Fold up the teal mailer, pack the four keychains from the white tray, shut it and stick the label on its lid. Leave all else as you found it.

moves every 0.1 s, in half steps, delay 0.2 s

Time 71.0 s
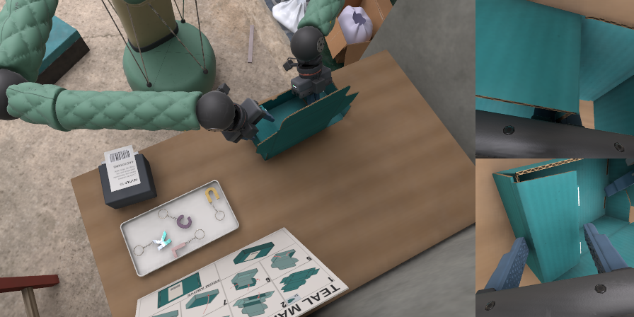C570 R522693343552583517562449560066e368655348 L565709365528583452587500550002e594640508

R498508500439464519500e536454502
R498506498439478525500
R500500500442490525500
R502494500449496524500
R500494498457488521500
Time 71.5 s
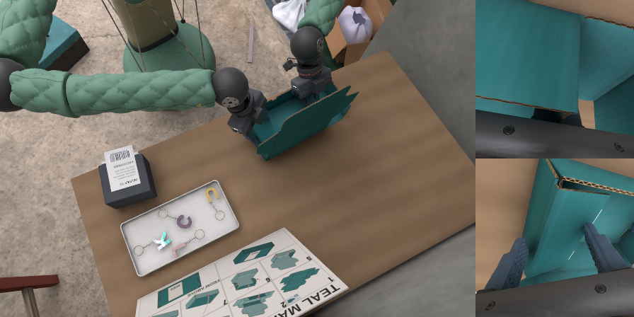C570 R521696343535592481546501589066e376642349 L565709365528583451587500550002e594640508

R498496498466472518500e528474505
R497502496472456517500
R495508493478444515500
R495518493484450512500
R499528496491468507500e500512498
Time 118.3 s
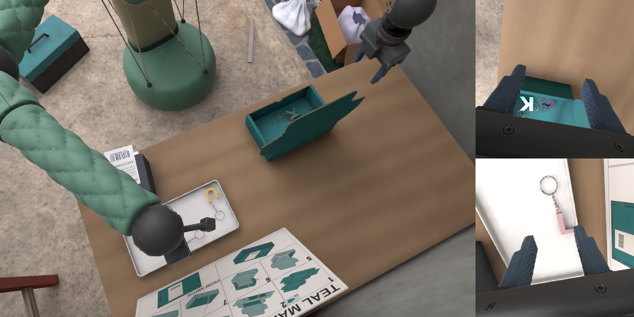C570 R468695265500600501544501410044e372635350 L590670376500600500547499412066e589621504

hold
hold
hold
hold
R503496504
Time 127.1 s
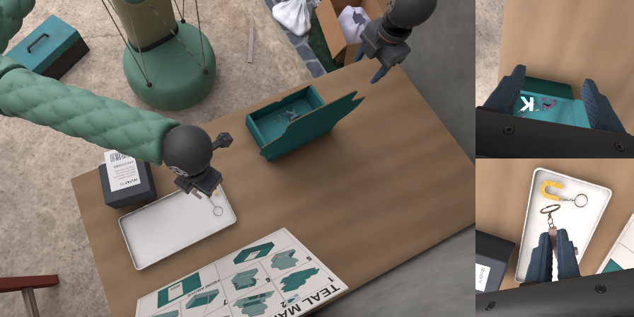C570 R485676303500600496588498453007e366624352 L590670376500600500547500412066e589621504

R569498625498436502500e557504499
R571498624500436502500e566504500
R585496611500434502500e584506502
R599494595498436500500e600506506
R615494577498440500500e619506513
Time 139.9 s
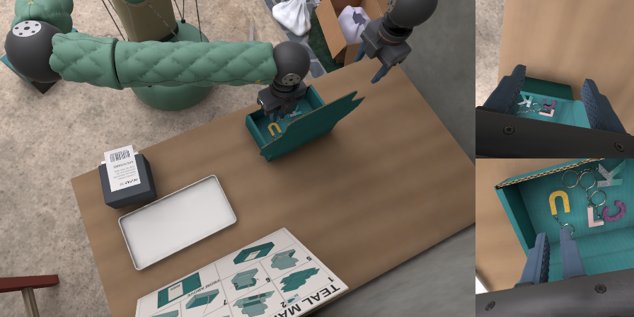C570 R531685347503600494589500546014e402626355 L590670376500600500547500412066e589621503

hold
R496498500
hold
hold
hold
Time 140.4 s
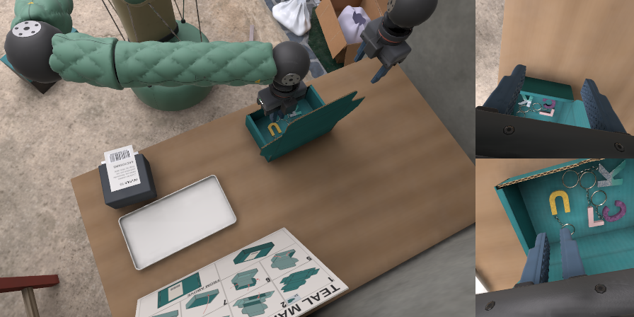C570 R531685347503600494589500546014e402626355 L590670376500600500547500412066e589621504

R490492501500500500531 L462462469497500508479
R484486500 L423426436492500515500e463490427
R478484499 L405410424490502515500e454484416
R476482501500498500500 L407410424490502515500e450486415
R468470500498492498500 L420424432492500515500e450492419
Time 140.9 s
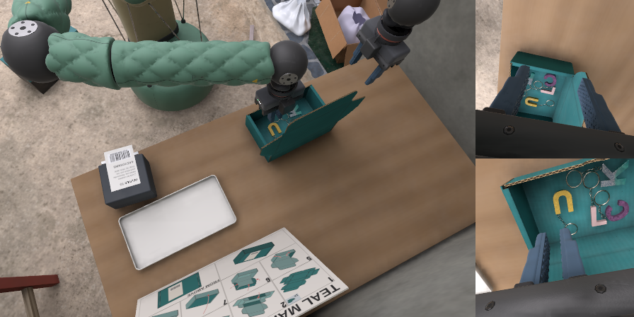C570 R528684347503600494589500546035e399625355 L578658365492600495547500412045e583617494

R456458497498482498500 L433436437492500513500e449496421
R451452486499456496500 L449464427495500509500e441506410
R459454475499430494500 L465496421e435518403
R468458464499420492500 L479550443e460540431
R473458456497418492500 L489586474e491556463
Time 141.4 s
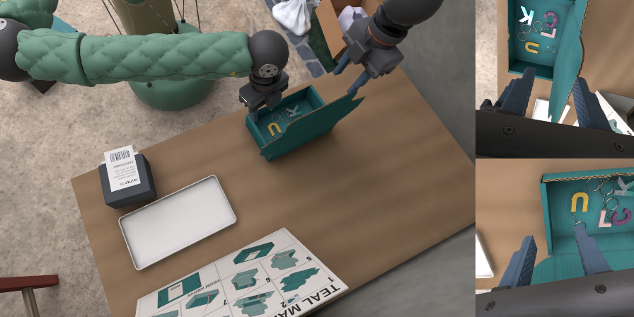C570 R518674344508599494570498572045e387623353 L562646345482598491547500412045e570615476

R479454455497416492500 L497592496e504556480
R487454458497416492500 L498566504e504544486
R496460451497416492500 L497534506
R511470445497420492500e536526498
R529484445497424492500e560524501
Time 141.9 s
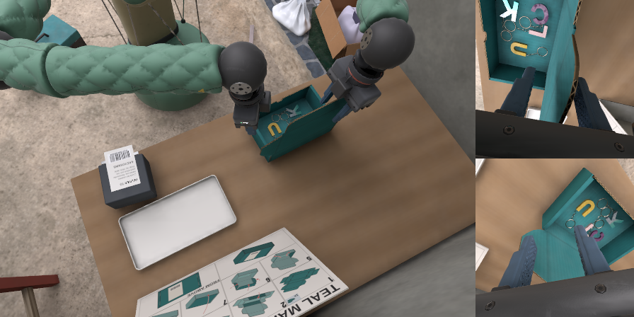C570 R513663331518598503499497600045e380627351 L560665342482598491547500412045e572623474

R541492447497432492500e578526504 L502498502
R545494445497458496500e586518509
R537500444e577512512
R530516455498498500500
R524536471
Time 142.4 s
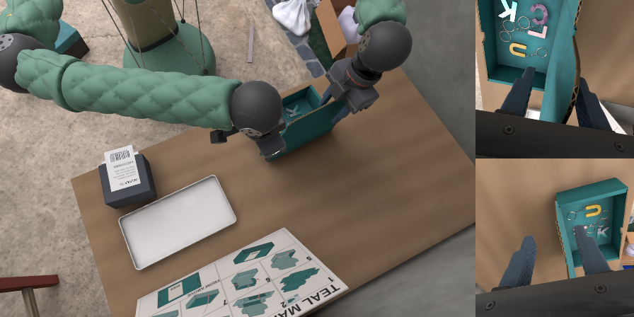C570 R523661315520597511454499589045e394630353 L560665341482598491547500412045e571624474

R515544490
R508540501
R503520504
hold
R500496504
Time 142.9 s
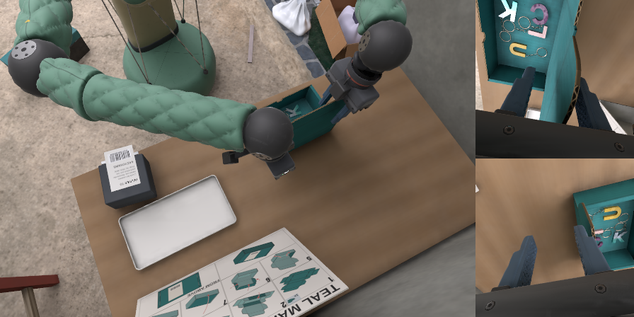C570 R526671311520597511453500588045e398635352 L560665341482598491547500412045e572623474

hold
hold
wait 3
R501496504
hold
hold
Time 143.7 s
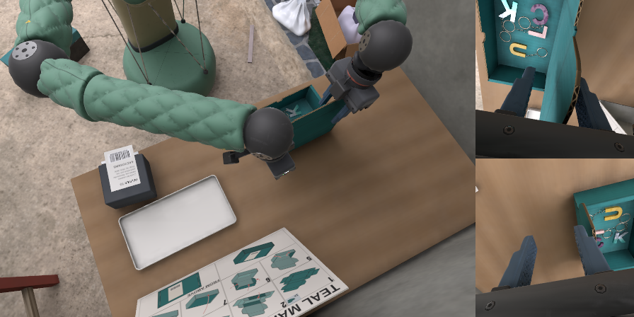C570 R527671311520597511453500589045e398635352 L560665341482598491547500412045e572623474

hold
R500496502 L500496502500500502460
R502496500 L500496502500500502460
L500498502498500500460
L500498502498500500474
R494496515 L500504504500500500500
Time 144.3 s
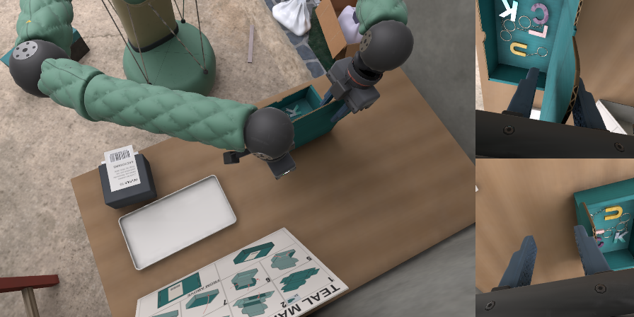C570 R527671311520597511454500589045e399635353 L560665341482598490547500412004e572624474

R490496531500498498500e500504498 L500510504
R487498539503498494500 L500512502
R489498539505500491500
R495498540508500485500
R503498541510500481500 L502512500
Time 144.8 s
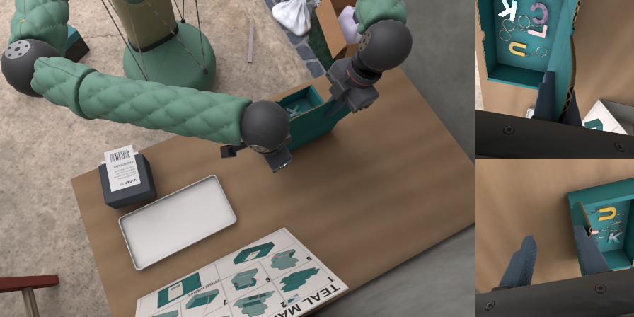C570 R525671317523597511453501588044e392636351 L560665342482598490546500411002e572624473

R511498540513498479500
R517496538515498478500
R526496533515498476500
R531496526513500477500e510536497
R536500519510500483500
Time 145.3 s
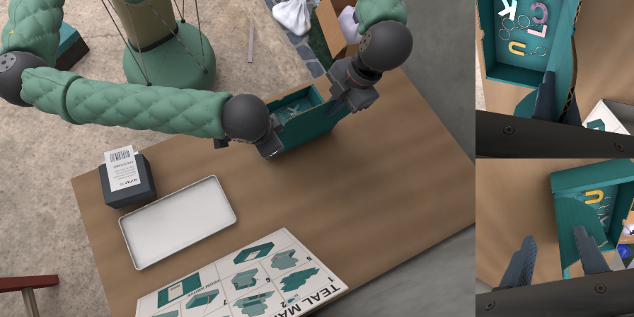C570 R527671326540589521453500588045e385644349 L560665341481598491545500411002e572624473

R537496513508500487500
R531498512505500491500
R525498513
R513496510
R505496507
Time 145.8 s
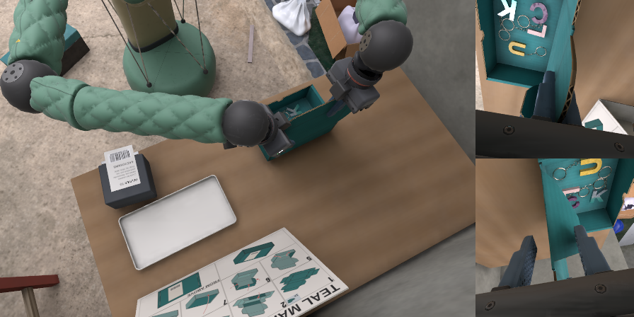C570 R535671329551582527453500588045e388648349 L560665341482598490546500411002e572624473

hold
hold
R502496500500500500460
R502496498500500500460
R502496500500500500460
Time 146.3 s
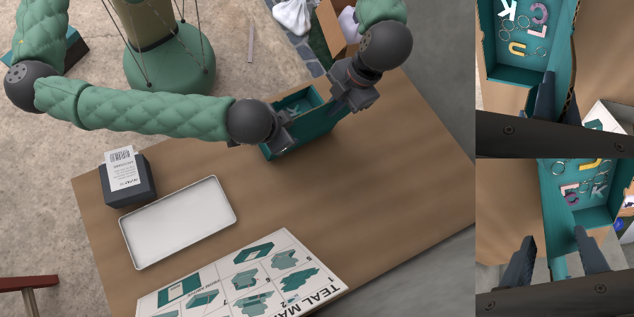C570 R536671330551582527452500588042e388648349 L560665341482598490547500412002e572624473

R502498500498502500469
R500504500
R500512502
hold
hold
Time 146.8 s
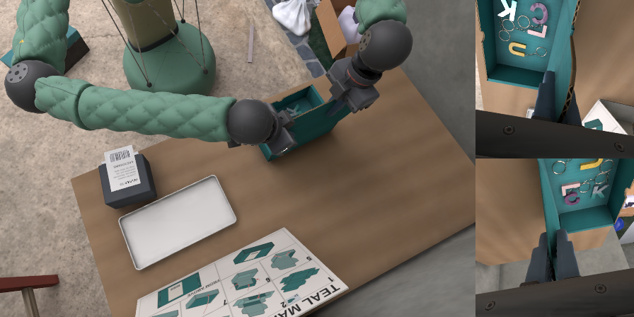C570 R536671330551582527452500588007e389649349 L560665341482598490546500411002e572624474

hold
hold
hold
L500504502500500500540
L504496502500500500540
L523490513500500502540
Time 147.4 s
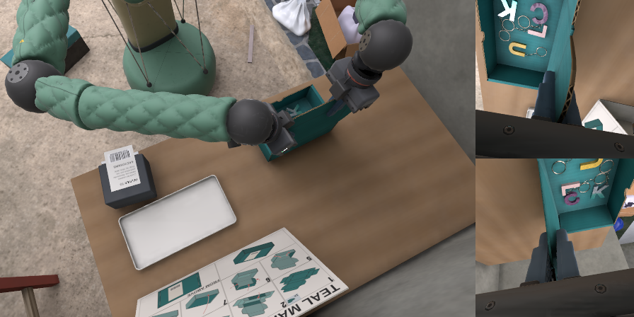C570 R536671330551582527452500588007e389649349 L560665341482598490546500411002e572624473

L545480528498500504524
L570474541495500507500e520508521
L582474540495500511500e518512520
R500512502500500504500 L592478519492498513500e504522497
L586492490492498513500e483532462
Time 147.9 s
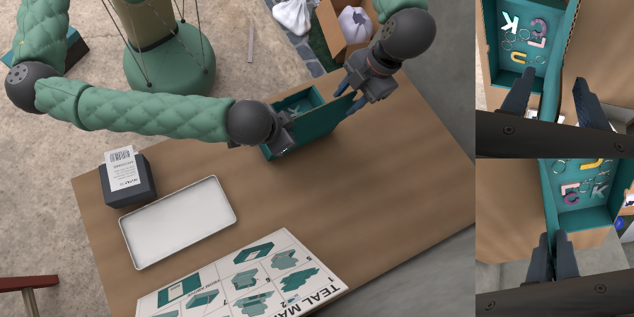C570 R536671330552581527453501588006e388649349 L574661348477596488547500411045e577625481

L566528474492500513500e474546446
L534558472495500509500
L512572483497500506500
L498558500
L488534517498500502500
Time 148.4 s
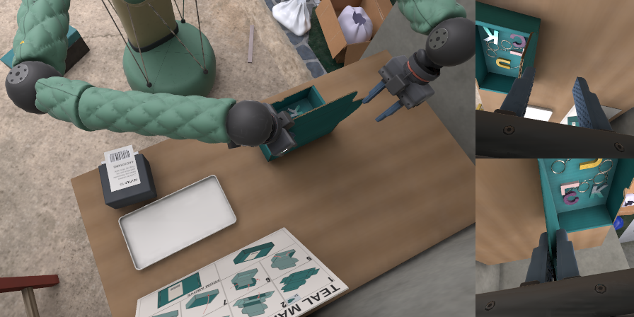C570 R537671329551581528453500588006e388649349 L588670343467593483547500412045e575634475

L482510528498500504500
L480496534495500507500e519514527
L476496533493500511500e521514527
L472496529492500515500e519528527
L465496522490500519500e518538520
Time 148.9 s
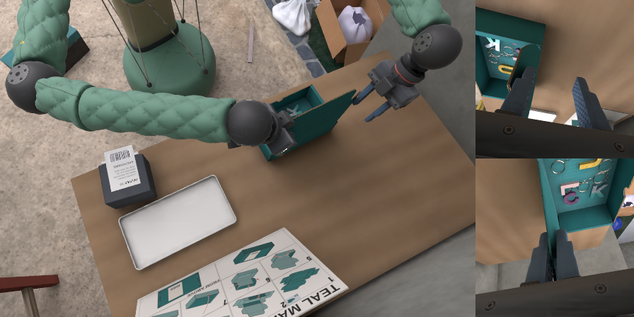C570 R536671330551581529451500587007e389649349 L584675349462590479547499412045e583637486

L462496511489500523500e511540511
L459496505489500525500
L458496495489502525500
L461498489489502523500
L466498482490500519500
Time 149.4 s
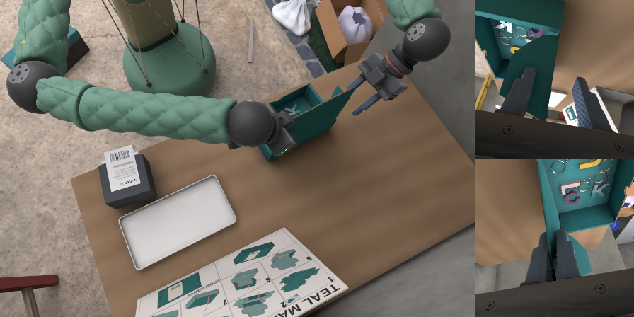C570 R536671330551581528452500588007e389649349 L574674351444577470547500412045e588646493

L472500478492500515500
L474498481
L473498487e485506474
hold
L492496499
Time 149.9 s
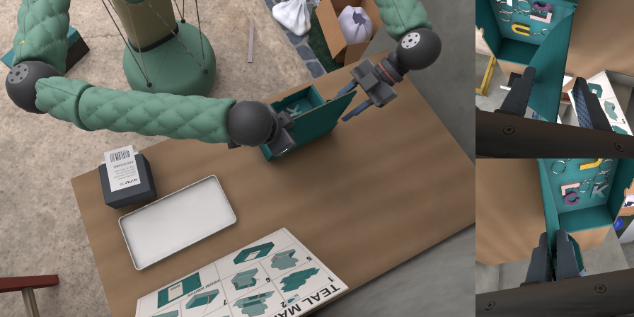C570 R536671329551581528452500588007e388649349 L568675347438571467547500412045e587651491

hold
hold
L500498498500500500460
L500498498500500500460
L498496498498500500460
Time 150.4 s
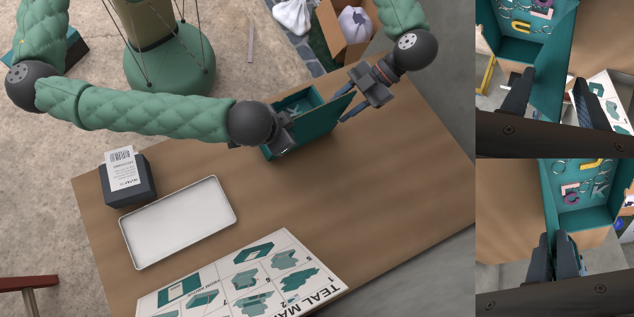C570 R536671329551581528452500588007e388649349 L567675346438571467547500412045e587650490

R500512504 L500498500498498500471
L498504502
L500510502
L500512502
L500512500
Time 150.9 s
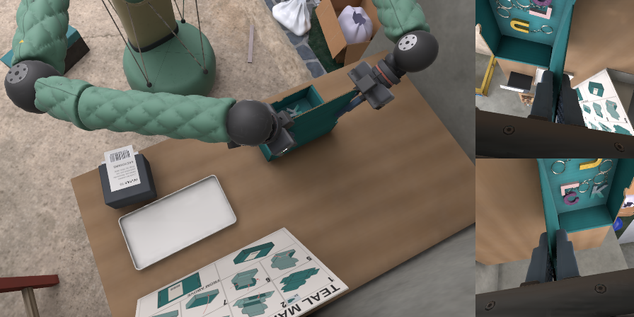C570 R536671330551581528452501588006e388649349 L567675346437571467546499411006e587651490

hold
hold
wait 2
R502506502500502502538
R498496500
R483486492
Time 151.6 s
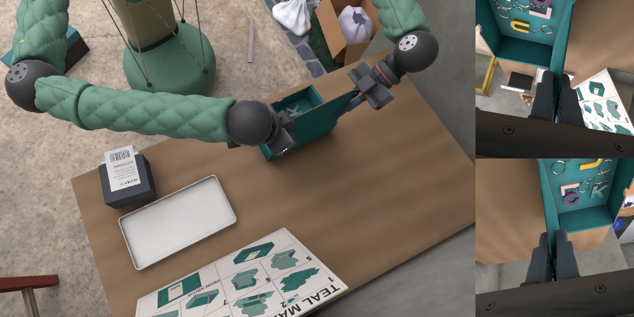C570 R536671330551581528452500588006e389649349 L567675346437571467546499411006e586651489

R462474481498502504500
R447460469496500514500e500468502 L498512504502500498500
R449450459495500526500e527448507
R480438453492498535500e580432520
R514434453491498539500e633426533
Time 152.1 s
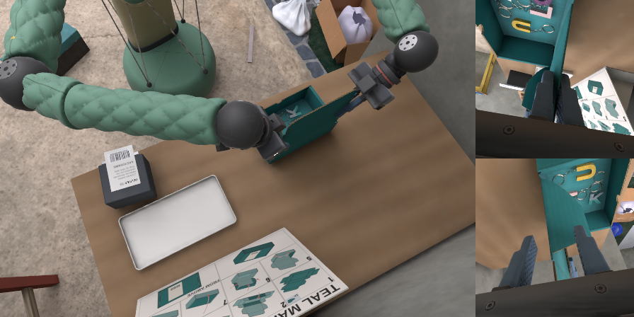C570 R526663321540588525452496588044e386642350 L567675346437570466547499412006e587652490

R549444480491498539500e663434548
R566462504489498539500e678446562
R573482527489498539500e678462574
R575496542491498537500e677478586
R567502543492498531500
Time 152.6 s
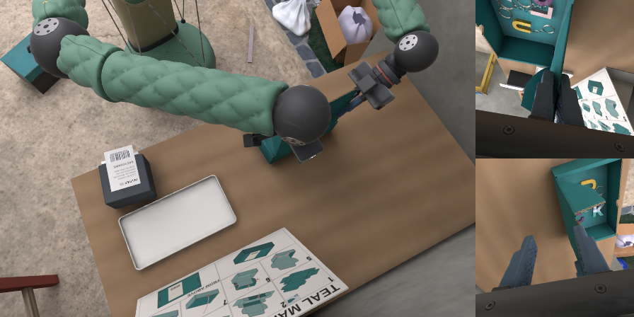C570 R538653318509598519453487587044e421624362 L567675346437570466547500412006e587652490

R554502539493498521500
R534504538497498512500
R513504544
R495506542
R487510539
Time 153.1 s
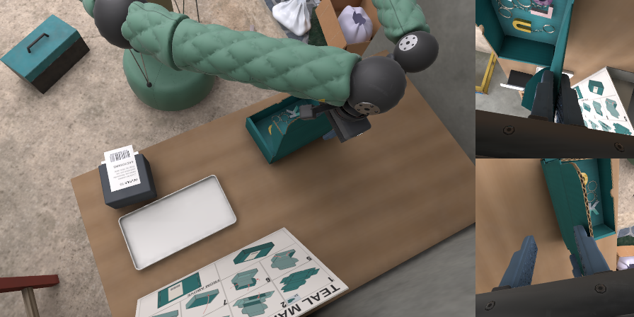C570 R551653328492598515455482587044e441622373 L567675346437570466546499411006e587652490

R488518535
R490526531e491520491
R491532525
R494536519
R498540514
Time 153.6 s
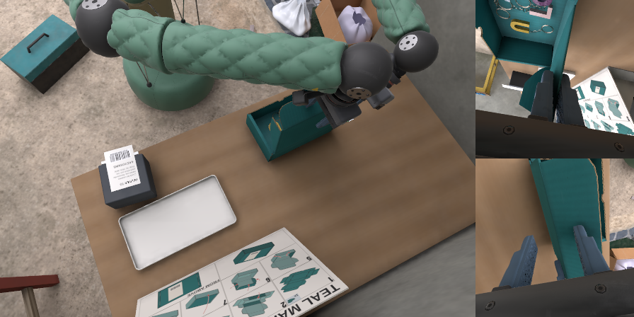C570 R548657336491598515454483587044e434623368 L567675346437570467545499411006e587652490

R501538508
R501528504
hold
R500508504
hold
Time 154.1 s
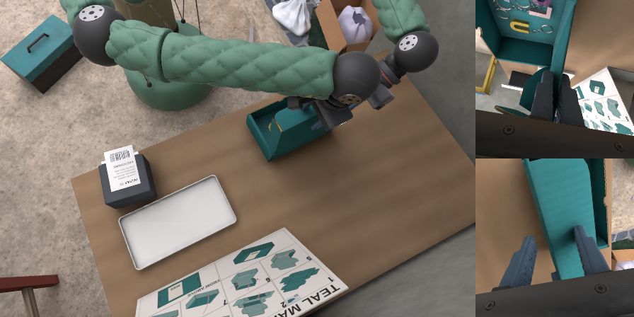C570 R548664337491598516454482587044e432627366 L567675346437570467546499411006e587652490

L498510500504496499538
L498506500
L500498500
L513490508503498494500
L530486520505498489500e495476489
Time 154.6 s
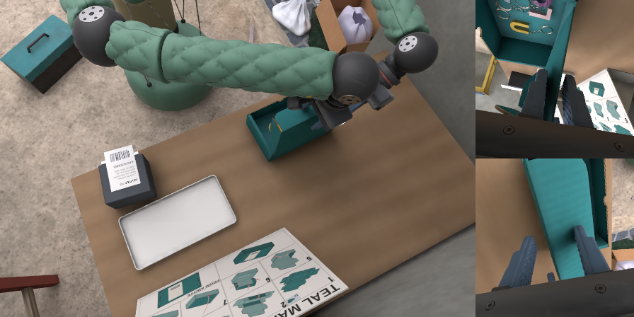C570 R548665337491598516454482587045e432627366 L568676346437570467547500412044e587652490

L548492534513500473500
L557498545521502458500
L534516555519502464500
L498536562511500479500
L473556557505500493500e521524541
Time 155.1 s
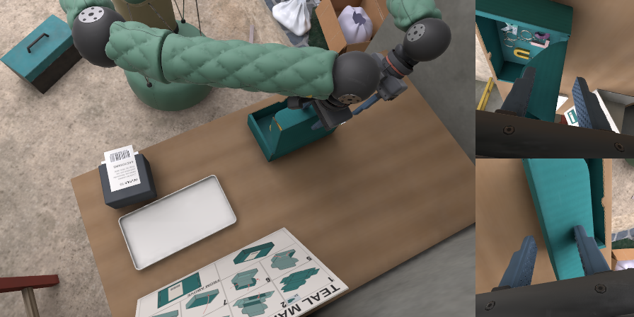C570 R548664338492598516455482587045e431627366 L579676355455586476546499411044e588642494

L460562543e515530526
L461558523e507534511
L467552506e499536494
L480540500e494526481
L490532499
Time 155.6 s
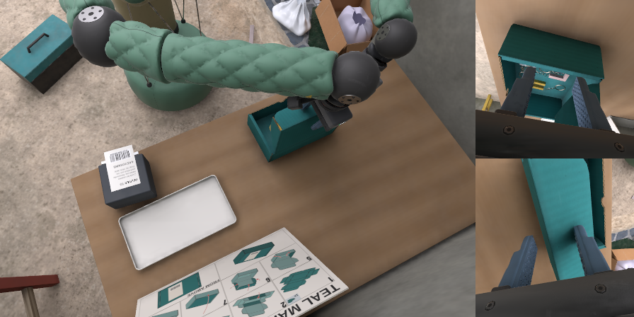C570 R548664337492598516455482587045e431626366 L570693364458588478546500411044e593647504

R493506509494500497500 L498522500
R487510521489500495500 L498526502
R480520534485500492500e464504481 L498528502
R475526541483500490500e452502478
R472536547479500487500
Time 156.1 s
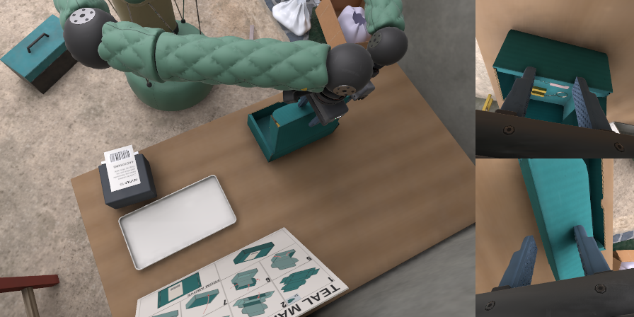C570 R545666342495599509454489588045e425626363 L570695364457588478546500411044e593649503

R474542547475500487500
R477546541475500487500
R479548538475500487500 L498528502
R482548530477500487500
R485550524479498489500e479510491
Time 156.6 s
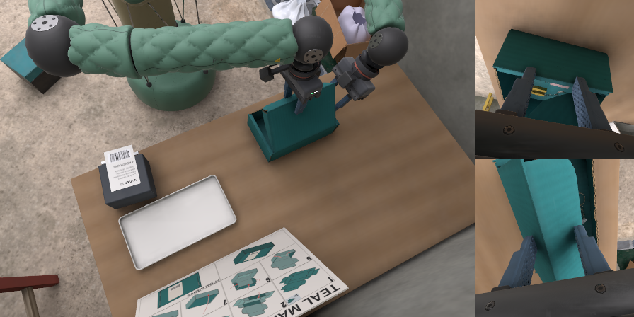C570 R539677355508599485455517588045e409626357 L570695364457587478546501411044e593650503

R490550517481500492500
R493548511485500492500
R493542507489500495500
R496538503491500495500
R498526500
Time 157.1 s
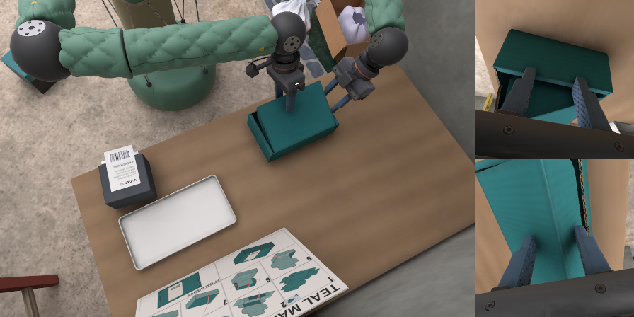C570 R537688359515595472457532584046e404628355 L570695364456587478546501411044e593650503

hold
hold
hold
hold
R490502513
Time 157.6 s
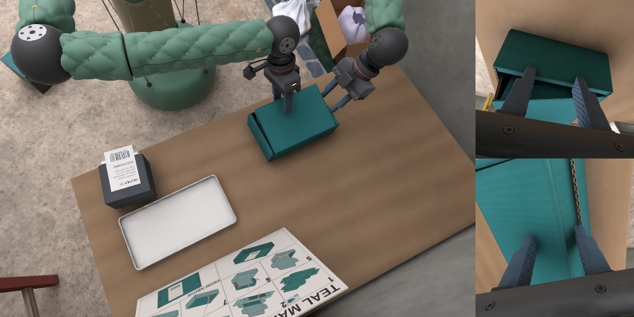C570 R537691359516594470457534584045e404629355 L570695364456587478546501411044e593650503

R482504528
R484514528e498508498
R490526515e506512499
R495530505
R498524502
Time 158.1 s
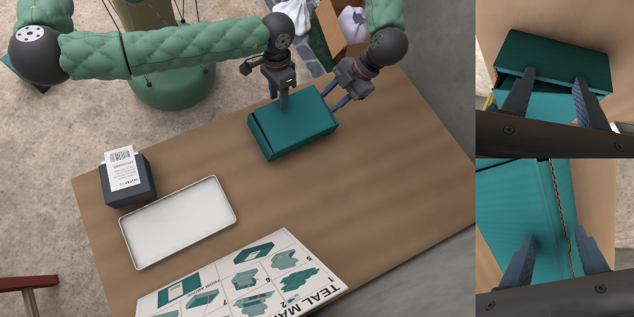C570 R534694364516594469457534584045e402629354 L570695364456587478546501411044e593649503

R498516500
R498510500
R498506500
hold
hold
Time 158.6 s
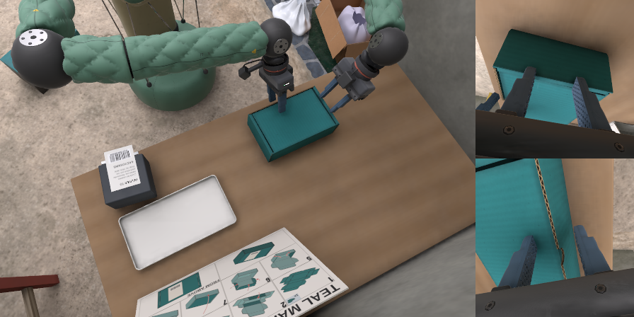C570 R534698364516594469457535583045e403631354 L570695364457587478546501411044e593649503

R498488500 L498506500
R496468500 L498480500501500494500
R486442498498500500500 L495446495505500491500
R466426496494500497500e476468501 L487418490510502487500e475448455
R425434487491502495500e436470494 L473418474512502487500e464446431
R386456478485504494500e399482487 L465432455512502487500e452458413
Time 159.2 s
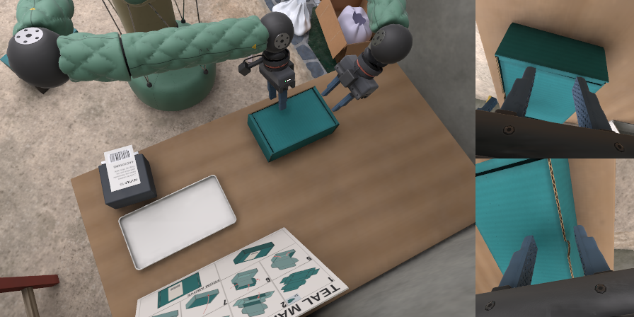C570 R531688363516593468457536583044e398626354 L570687363461590482545502411044e591643500

R365480467481506492500e377498485 L459450439512502487500e438466396
R365496467481506492500e372512488 L463460439511500489500
R365502469481506494500e372516494 L478476463507500493500
R365502471481506494500e369518502 L493490491
R367498471481506494500e366522510
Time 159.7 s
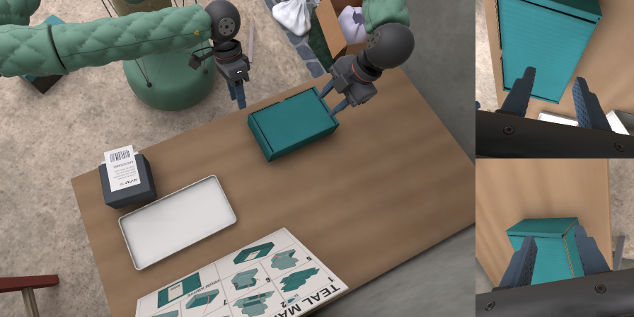C570 R498683355521585452464552577044e364623352 L561674350470595492545507411044e579631482

R367496471481506494500e365530516
R367498469483506492500e366538524
R367502469483506492500e361538533
R363502469481506494500 L500500502
R368498472481506494500
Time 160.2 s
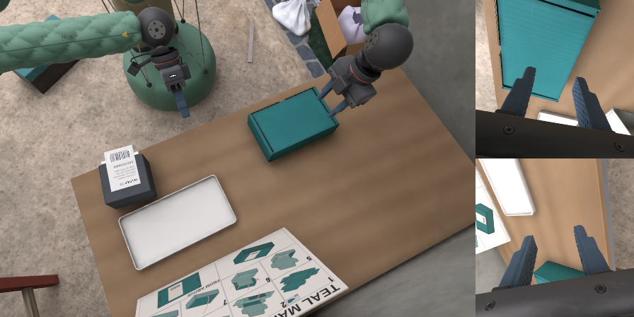C570 R457683346525572436474569567044e324630359 L561674350470595492545506411044e579632482

R367498471481506494500
R372500472481506494500e366554572
R388506476483506494500
R416512482487504494500
R455510490
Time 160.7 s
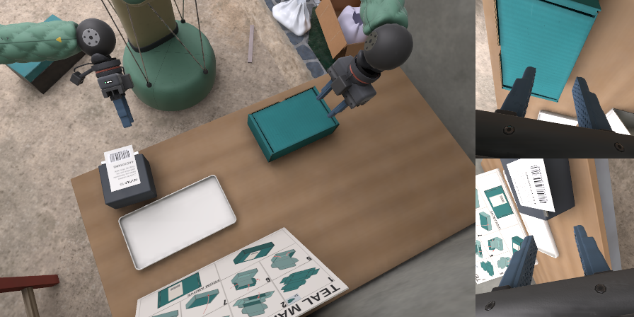C570 R424684338525559423482581556044e287645377 L561673350470595491545506411044e579632482

R486502498
R502496502
hold
hold
hold
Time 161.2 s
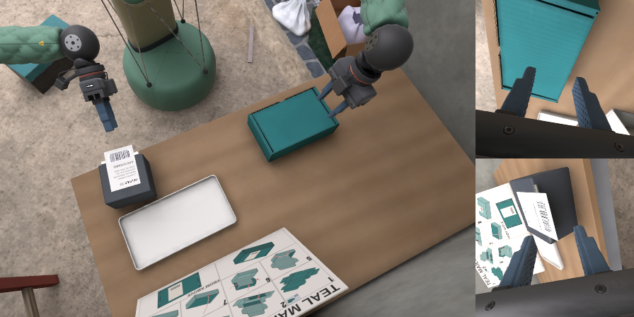C570 R421685337525558422482582555044e281649382 L561674350470595492545506411044e579632482

hold
hold
hold
R501510490477502493481
R502522480453502486500
R503530478444500483500
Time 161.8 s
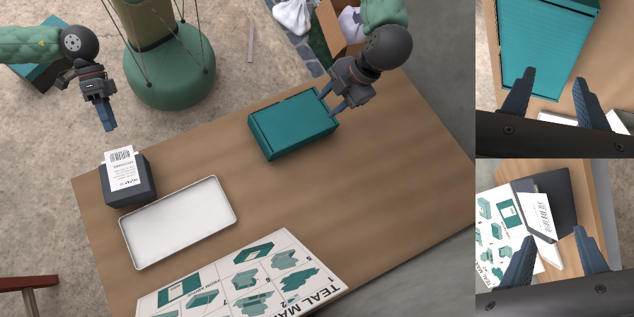C570 R421686336526552419484585550044e281650382 L561674350470595491545506411044e579632482

R504526480446500481500
R509516475465500488500e525508479
R514506465
R515496462 L500496504
R510498469
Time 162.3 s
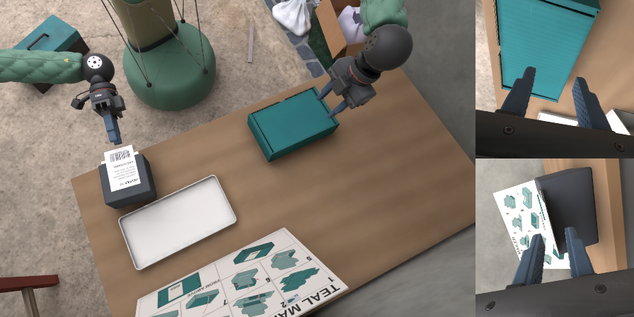C570 R423692328530517406495598517025e284654379 L561674350470595491545506411044e579632482

R506496483
hold
hold
hold
R500496502500500500474
hold
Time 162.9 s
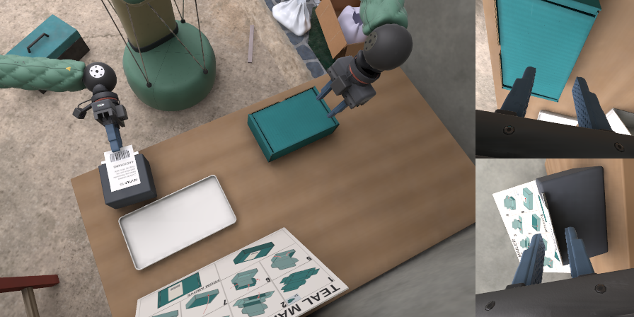C570 R424692324530518406495598517025e285654378 L561674350470595491545506411044e579632482

hold
hold
hold
hold
hold
